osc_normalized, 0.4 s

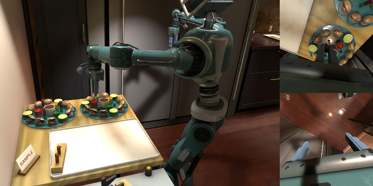R 324 -451 258, 0 0 -100, 0 100 0, 110. L 493 289 139, 0 1 -100, 86 -52 -1, 12. Base. Camera -164 1240 671, 36 -83 -42, -91 -41 4

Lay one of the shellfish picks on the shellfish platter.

[0.000, 0.000, 0.000, 0.000, 0.000, 0.000, -1.00, 0.019, -0.153, -0.230, -0.007, -0.006, 0.021, 0.83, 0.000, 0.000, 0.000]
